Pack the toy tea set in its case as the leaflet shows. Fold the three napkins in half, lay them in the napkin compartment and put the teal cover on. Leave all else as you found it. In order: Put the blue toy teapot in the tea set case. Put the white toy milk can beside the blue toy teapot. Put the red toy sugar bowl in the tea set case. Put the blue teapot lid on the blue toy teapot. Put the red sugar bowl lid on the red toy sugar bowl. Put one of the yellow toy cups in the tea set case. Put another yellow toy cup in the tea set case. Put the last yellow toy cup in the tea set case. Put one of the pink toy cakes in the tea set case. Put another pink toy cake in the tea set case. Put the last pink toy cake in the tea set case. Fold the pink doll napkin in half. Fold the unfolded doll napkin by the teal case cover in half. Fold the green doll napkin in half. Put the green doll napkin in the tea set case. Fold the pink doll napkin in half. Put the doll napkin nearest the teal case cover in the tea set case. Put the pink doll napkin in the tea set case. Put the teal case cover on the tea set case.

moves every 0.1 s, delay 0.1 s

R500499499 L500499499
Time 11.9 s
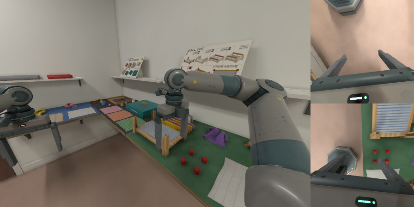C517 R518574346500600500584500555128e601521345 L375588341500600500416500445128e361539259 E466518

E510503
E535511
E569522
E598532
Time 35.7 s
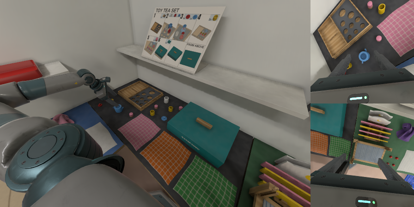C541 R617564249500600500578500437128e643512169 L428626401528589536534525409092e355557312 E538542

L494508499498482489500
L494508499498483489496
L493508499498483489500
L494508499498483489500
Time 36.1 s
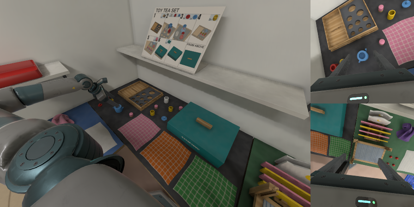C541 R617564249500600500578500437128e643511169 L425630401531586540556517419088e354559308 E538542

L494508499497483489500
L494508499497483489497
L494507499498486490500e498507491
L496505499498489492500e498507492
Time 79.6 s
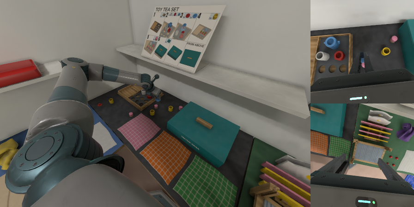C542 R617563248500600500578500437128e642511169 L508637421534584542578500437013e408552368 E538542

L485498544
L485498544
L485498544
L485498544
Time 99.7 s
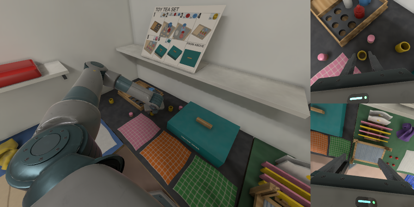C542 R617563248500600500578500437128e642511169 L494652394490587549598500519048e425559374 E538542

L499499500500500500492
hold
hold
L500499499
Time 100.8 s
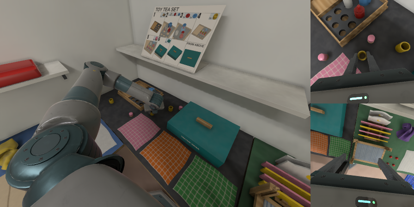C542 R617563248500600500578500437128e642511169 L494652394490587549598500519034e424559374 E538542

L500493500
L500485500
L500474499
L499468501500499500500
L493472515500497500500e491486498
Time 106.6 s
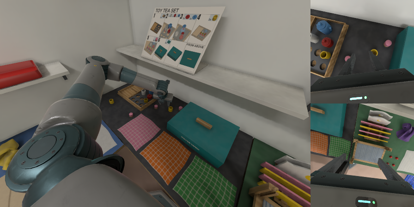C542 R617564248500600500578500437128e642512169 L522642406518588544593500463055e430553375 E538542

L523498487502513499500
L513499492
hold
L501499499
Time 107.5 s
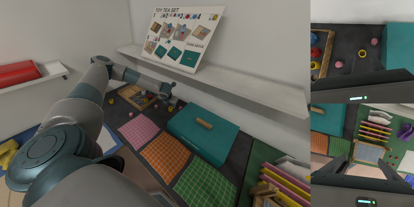C542 R617564248500600500578500437128e642511169 L532642401526587542585500447055e434553376 E538542

L503525507
L503524506500500499500e510512502
L503518505
L502509503
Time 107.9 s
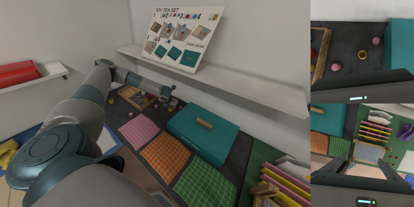C542 R617563248500600500578500437128e642511169 L533650403526587542585500447050e437557377 E538542

L500502501500500500497
L499500499500501500497
hold
hold
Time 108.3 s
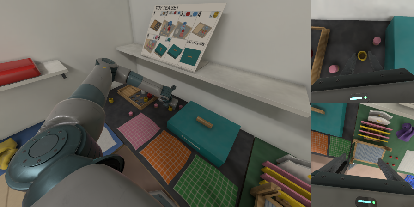C542 R617561248500600500578500437128e642510169 L533650404527587542585500447047e438556377 E538542

hold
hold
L500499499500500500493
hold
hold
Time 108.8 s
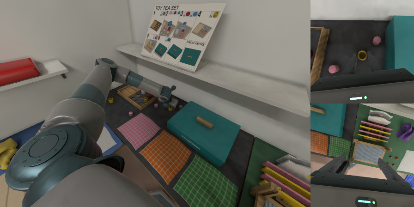C542 R617561248500600500578500437128e642510169 L533651404527587542585500447040e438556377 E538542

hold
L499499500500500500495
hold
L499499500500500500495
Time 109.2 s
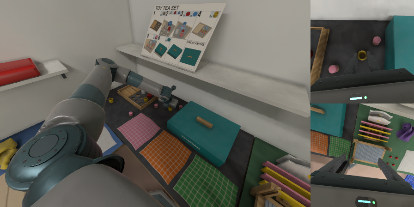C542 R617561248500600500578500437128e642510169 L533651404527587542585500447035e438556377 E538542

hold
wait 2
L500492499
L500484499
L499474499
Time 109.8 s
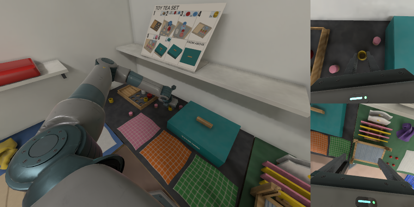C542 R617561248500600500578500437128e642510169 L533649404527587542585500447035e438556377 E538542

L495470500
L479475504e477487495
L463482507500501500500e463490491
L450489510e453493487
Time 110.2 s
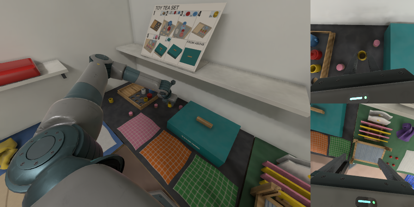C542 R617561248500600500578500437128e642510169 L529640405527587542585500447035e433551376 E538542

L447491511500501500500
L447492511501501500500
L448493512501502500500
L452495518500503500500
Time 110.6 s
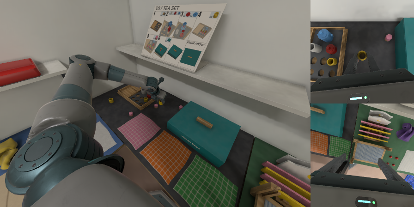C542 R617562248500600500578500437128e642511169 L511637409528586542584500445035e415550371 E538542

L454497526500503500500
L457499531500503500500
L458499532500503500500e476501485
L458499532500503500500e479499486
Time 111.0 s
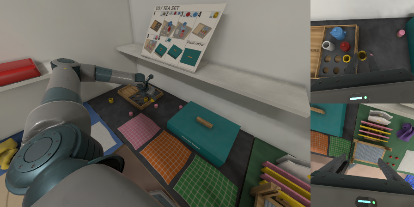C542 R617562249500600500578500437128e642511169 L495637419529587541581500442035e400552364 E538542

L457498532501503500500
L457499532501503500500
L458500531501504500500
L465506526
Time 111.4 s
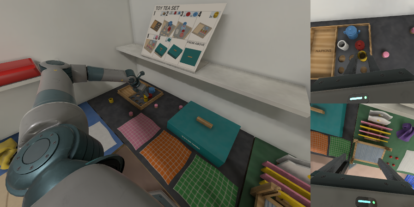C542 R617561249500600500578500437128e642510169 L478637433532586539578500438035e391552358 E538542

L473512519
L486515511501501501500
L494515505
L499509501
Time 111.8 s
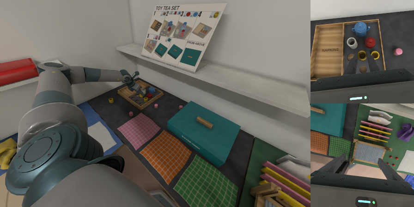C542 R617561249500600500578500437128e642510169 L471641438532586539577500436035e391553357 E538542

L500503499500500500500
hold
L499499499
hold
hold
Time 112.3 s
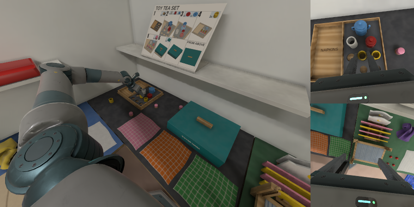C542 R617561249500600500578500437128e642510169 L471643438532586539577500436035e391554358 E538542

L500499499
L500500499
L500501499499500500500
L500503499
L500504499
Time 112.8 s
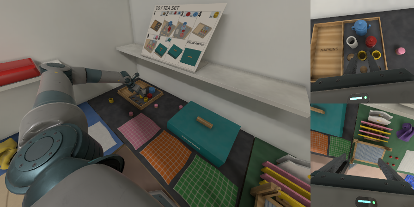C542 R617561249500600500578500437128e642510169 L471644438532587539577500436035e392554358 E538542

L500506499500501500500
L500506499
L500507499
L500506498
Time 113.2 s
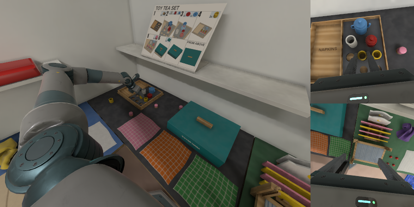C542 R617561249500600500578500437128e642510169 L471646439532587538577500436035e392554358 E538542

L500504498
L500501499
hold
hold
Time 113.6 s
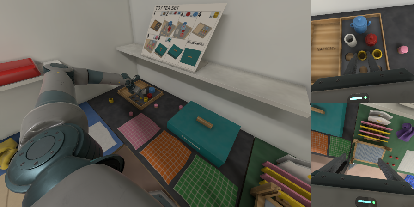C542 R617561249500600500578500437128e642510169 L471648438532587538577500436035e393555359 E538542

hold
hold
hold
L501498499
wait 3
L500499498500500500510
L500499498500500500507
hold
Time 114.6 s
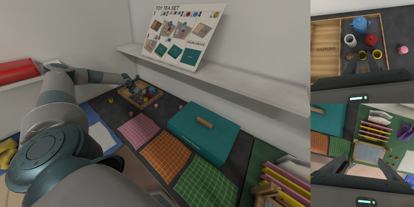C542 R617561249500600500578500437128e642510169 L471648438532587538577500436045e393555359 E538542

hold
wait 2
L498493498
L496487496
L494478493
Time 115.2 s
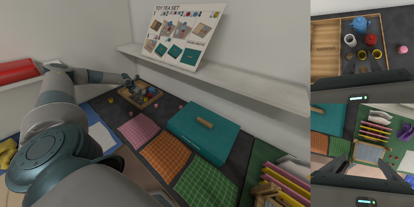C542 R617561249500600500578500437128e642510169 L471647438532587538577500436042e393555358 E538542

L491474490500499500500
L483478491500493500500
L474487492499486501503
L468495493499481501500
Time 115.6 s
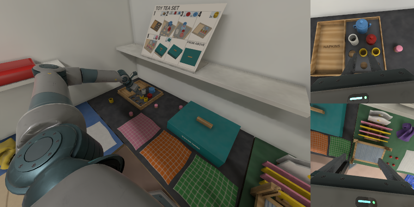C542 R617561249500600500578500437128e642510169 L466640436530587539580500439042e387554355 E538542

L465498494499479501503
L465498494499479501500
L465498493499479501500
L465498493500479501500
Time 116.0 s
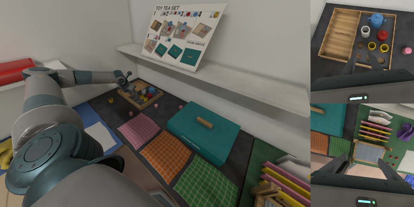C542 R617561249500600500578500437128e642510169 L454639434518588544592500462046e382555350 E538542

L465498493501479500503
L464497494502479500500
L464497494502479500500
L461498493501479500500
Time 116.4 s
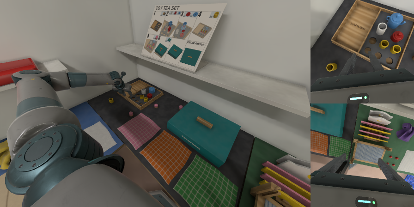C542 R617561249500600500578500437128e642510169 L441639432506587549599500487049e377556345 E538542

L457499493501479500503
L452500493500479500500e488505485
L448500493500479501500e488507483
L445500493500479501500e488508482
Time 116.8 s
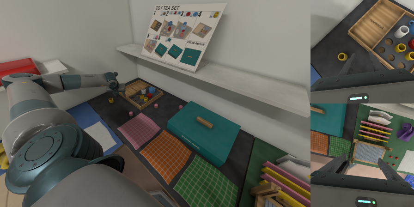C541 R617561249500600500578500437128e642510169 L425638430494587549599500514052e372556340 E538542

L446500492500480501503
L455501493501483500500
L465501494501487501500
L480500496501492501500
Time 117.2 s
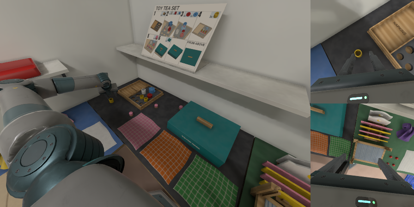C541 R617561249500600500578500437128e643510169 L406639428481587546593500538055e367560332 E538542

hold
hold
hold
L500504501
L499510503500500500494
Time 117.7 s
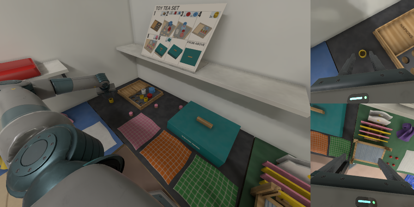C541 R617561249500600500578500437128e642510169 L403640428479586546591500541055e366560332 E538542

L497518505
L497523507500500499494
L497523506
L498518505
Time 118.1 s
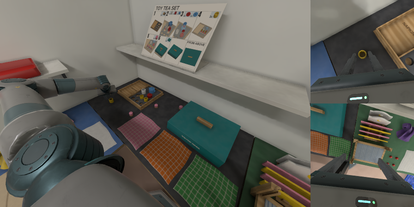C541 R617561249500600500578500437128e643510169 L403647430479587546591500541047e369559336 E538542

L498509502500500500500
L500503500
hold
hold
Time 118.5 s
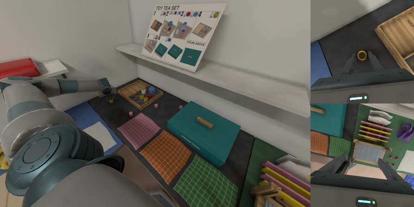C542 R617561249500600500578500437128e642510169 L402651431480587545591500541047e370558337 E538542

hold
L500498499500500500492
hold
hold
hold
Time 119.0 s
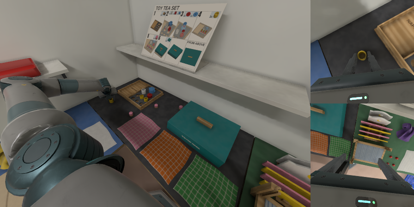C542 R617561249500600500578500437128e642510169 L402651431480587545591500541039e370558337 E538542

L500498499500500500495
hold
L500499499500500500495
hold
hold
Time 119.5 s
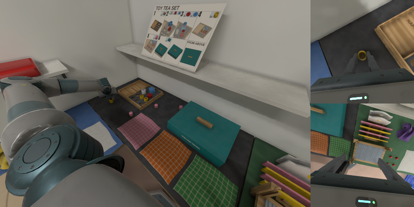C542 R617561249500600500578500437128e642510169 L402651431480587545591500541035e370558337 E538542

hold
L500492499
L500485499
L500475499
L503471499
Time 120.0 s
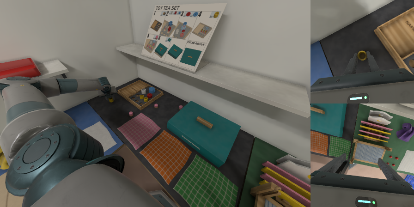C542 R617561249500600500578500437128e642510169 L402648431480587545591500541035e370558336 E538542

L516475502
L531483505500499500500
L543490507501498501500
L548493508
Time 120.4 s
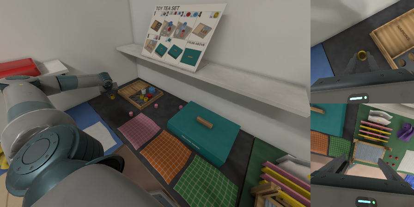C541 R617561249500600500578500437128e643510169 L409640433480587545591500542035e370558337 E538542

L548494508500498500500
L548493509
L547495511500499500500
Re500500501 L547497514e538489533
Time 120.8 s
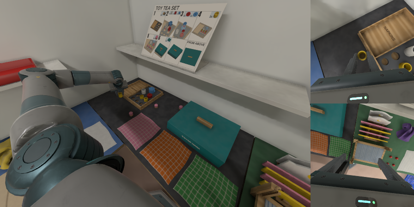C542 R617561249500600500578500437128e642510169 L426638436478587545590500544035e380555348 E538542

L547499516
L546499517
L546500517
L545501517
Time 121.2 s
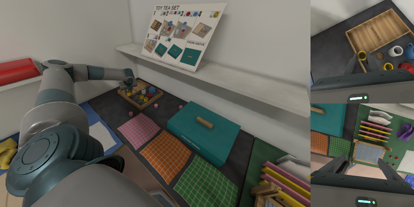C542 R617561249500600500578500437128e642510169 L443638441478587545590501544035e394551359 E538542

L543503516
L537505514e539497520
L525509509
L513510505
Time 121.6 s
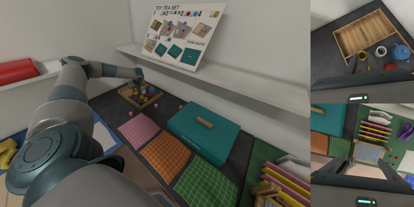C542 R617561248500600500578500437128e642510169 L458640447478587545590501544035e408550368 E538542

L503508501
hold
hold
hold
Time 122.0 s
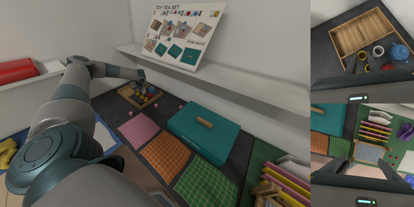C542 R617561248500600500578500437128e642510169 L460643448478586545590500544035e413551370 E538542

hold
L500499499
L500500499
L500501499
L500502498500499499500
L500504498
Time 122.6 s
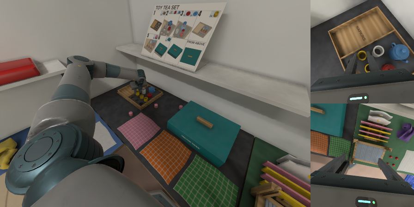C542 R617561248500600500578500437128e642510169 L460643448478587545590500544035e413551370 E538542

L500506499
L500507499
L500507499
L500505499
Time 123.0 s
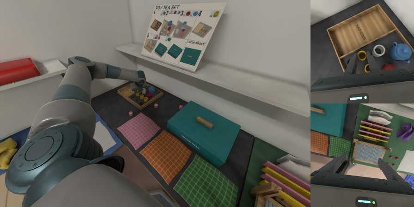C542 R617561248500600500578500437128e642510169 L460646448478587545590500544035e413552370 E538542

L500504499
hold
hold
hold
